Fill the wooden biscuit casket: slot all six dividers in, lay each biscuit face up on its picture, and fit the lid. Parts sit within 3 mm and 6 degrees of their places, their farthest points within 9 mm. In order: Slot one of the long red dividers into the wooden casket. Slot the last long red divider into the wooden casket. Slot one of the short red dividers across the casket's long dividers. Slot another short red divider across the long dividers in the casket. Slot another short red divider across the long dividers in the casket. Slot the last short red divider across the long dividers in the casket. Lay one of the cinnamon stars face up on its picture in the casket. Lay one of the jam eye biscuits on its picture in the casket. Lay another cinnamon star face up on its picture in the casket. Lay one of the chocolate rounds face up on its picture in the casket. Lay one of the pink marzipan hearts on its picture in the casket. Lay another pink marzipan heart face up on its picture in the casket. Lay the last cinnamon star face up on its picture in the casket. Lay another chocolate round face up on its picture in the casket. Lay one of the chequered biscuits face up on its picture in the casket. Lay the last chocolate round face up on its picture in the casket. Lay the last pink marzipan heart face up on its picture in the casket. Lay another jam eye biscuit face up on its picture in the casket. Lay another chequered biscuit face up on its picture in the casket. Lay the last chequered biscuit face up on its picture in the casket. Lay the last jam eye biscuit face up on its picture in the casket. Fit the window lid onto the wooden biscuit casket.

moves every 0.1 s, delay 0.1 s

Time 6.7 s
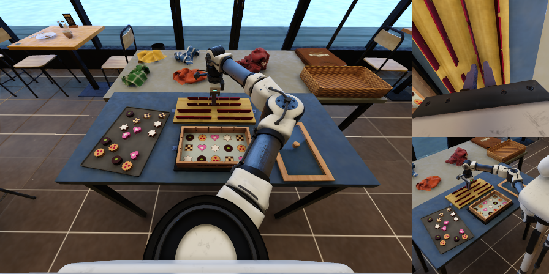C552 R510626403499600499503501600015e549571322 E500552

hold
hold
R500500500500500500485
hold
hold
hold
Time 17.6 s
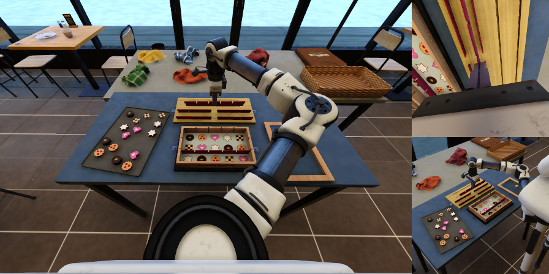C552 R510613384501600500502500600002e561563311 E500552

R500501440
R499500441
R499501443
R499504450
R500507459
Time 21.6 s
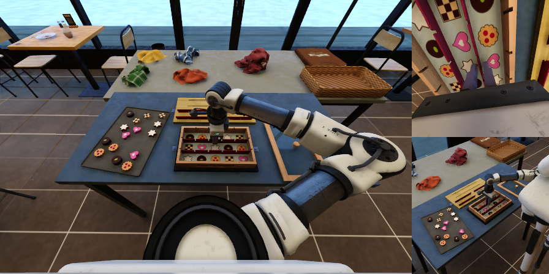C552 R509628343500600500502500600015e579569287 E500552

R490466515
R479471529
R471483542
R467494547
R466501549
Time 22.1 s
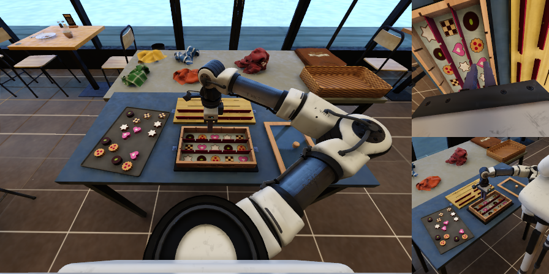C552 R502615353500600499502501600015e572564297 E500552

R466504548
R469507542
R475509534
R485512522
R493513511
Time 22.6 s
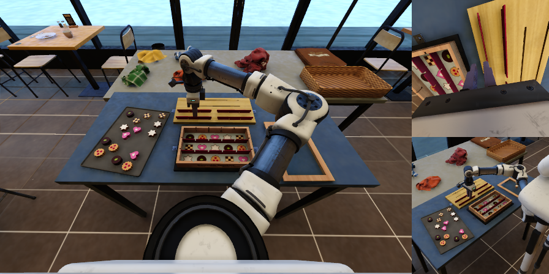C552 R487617375500600499502501600015e555564317 E500552

R498509503
hold
hold
hold
hold
R501510500
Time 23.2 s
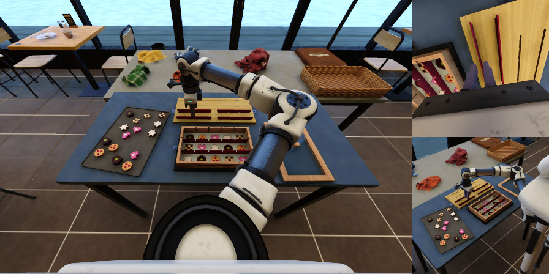C552 R485621378500600499502501600015e552566319 E500552

R501518500
R501520500
R501515500
R501508500
R500503500
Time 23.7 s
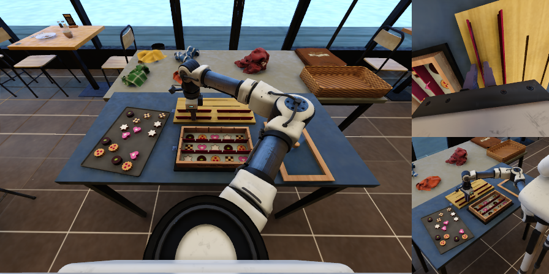C552 R486628378500600499502501600015e553569319 E500552

hold
R500500500500500500485
R500500500
hold
hold
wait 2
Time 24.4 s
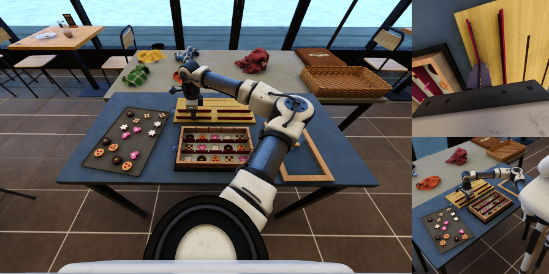C552 R486628378500600500502500600002e553569319 E500552

hold
hold
R500486500
R501472499500501500500
R509464492500509500500
R518467483500518500500
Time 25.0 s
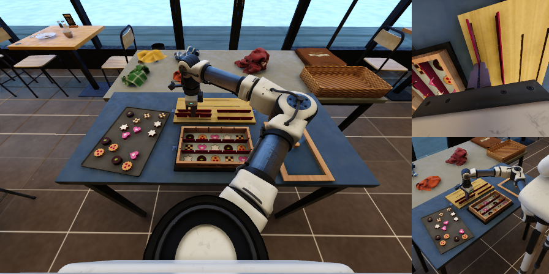C552 R487619377500600500506500600002e554565318 E500552

R530477474500529500500
R538488466499537500500
R542496462499542500500
R543499461499542500500
R543500461500542500500
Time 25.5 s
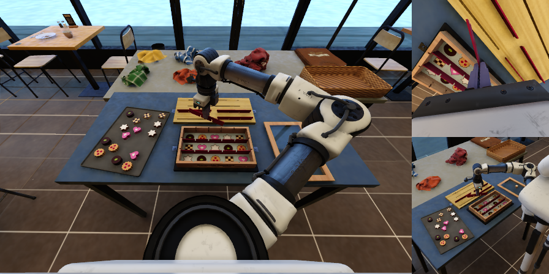C552 R505613361500600500563500577002e570558299 E500552

R543500461500543500500
R543500461500543500500
R542501462499542500500
R538503466499537500500e517497449
R531506471500531500500
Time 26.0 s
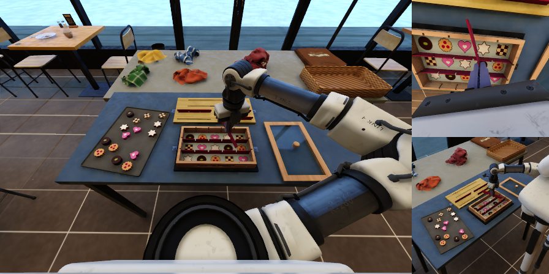C552 R525613341500600500599500516002e582554272 E500552

R519510482500519500500
R509511492500509500500
R503508498
R501504499500501500500
hold
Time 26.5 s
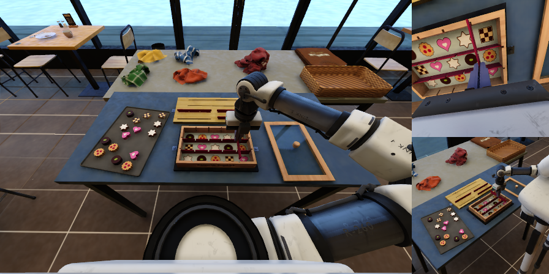C552 R530617336500600500600500498002e584555264 E500552

hold
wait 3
R500506500
R500513500
R499515500
R499512500
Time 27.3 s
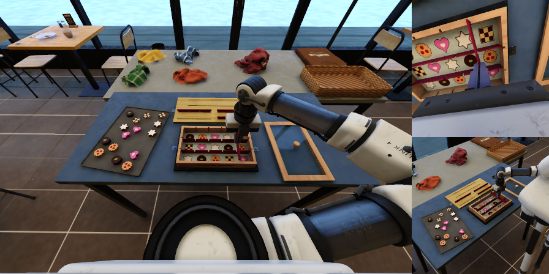C552 R530620336500600500600500498002e584556264 E500552

R500507500500499500500
R500503499500498500500
R500502500500501500500
R500502500500504500500
R500503500500502500500
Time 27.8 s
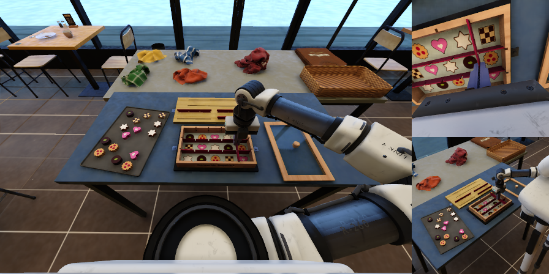C552 R530623336500600500600500497002e584558265 E500552

R500503500500499500500
hold
hold
hold
R501508501
R501514501
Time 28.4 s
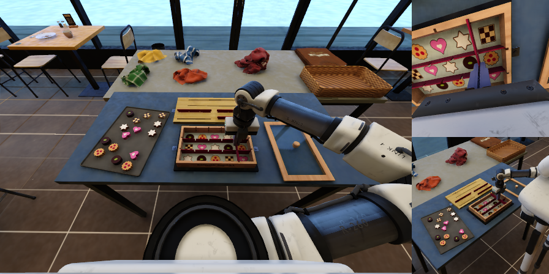C552 R530624336500600499600500497002e584558265 E500552

R500515500
R500511500
R500507501
hold
hold
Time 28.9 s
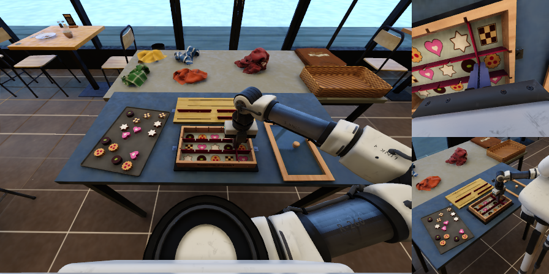C552 R530628336500600499600500497002e585560266 E500552

hold
R500504500501500500513
hold
hold
hold
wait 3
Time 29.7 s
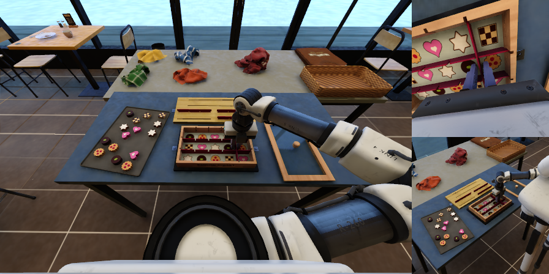C552 R530629336500600500600500497015e585560265 E500552

hold
R500498501
R500487501
R499475502500501500500
R492467510499508500500
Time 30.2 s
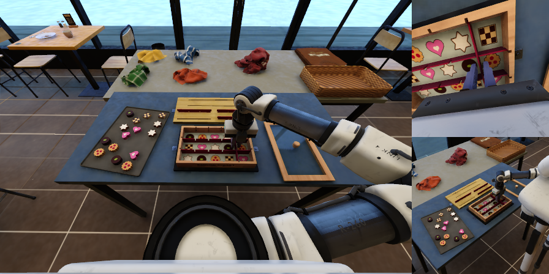C552 R530626336500600500600500497015e585559265 E500552

R483468521499517500500
R473478533500527500500
R467490539500533500500
R464499542500535500500
R464501543500535500500
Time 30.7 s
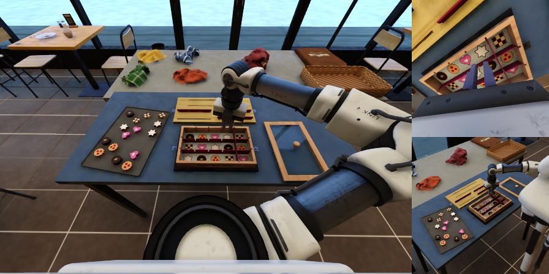C552 R519615350501600499591499459015e578550279 E500552

R464502544501536500500
R464501544501536500500e470505547
R464502543501536500500e470515546
R464502542500536500500e467513543
R465503542501536500500
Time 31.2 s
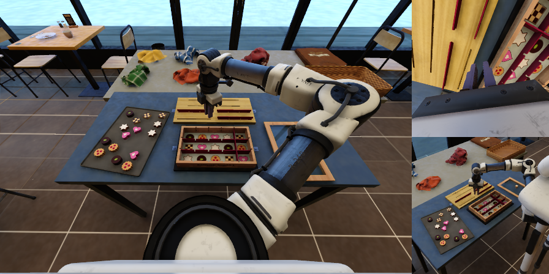C552 R501615372501600499550499413015e563550304 E500552

R465503541501535500500
R470505536501530500500
R476508529501524500500
R487511518501515500500
R494511508
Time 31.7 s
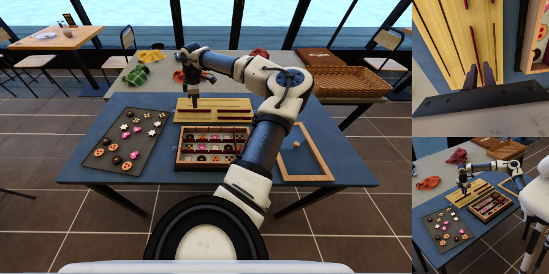C552 R486618390501600499500499400015e545553321 E500552

R499507502
R500503500500500500500
hold
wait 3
R500509499500500501500
R499517498
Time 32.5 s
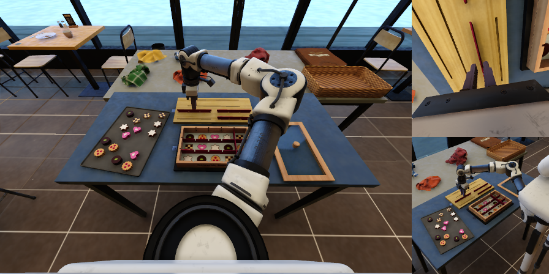C552 R486621391501600499498499400015e543554323 E500552

R500519498500500501500
R500514500
R500507500
R500503500
hold
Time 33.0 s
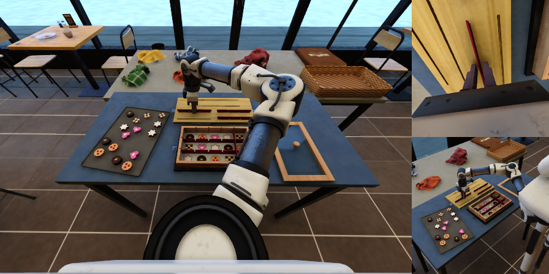C552 R486628391499600499498499400015e544558323 E500552

R500500500500500500485
hold
hold
hold
hold
hold
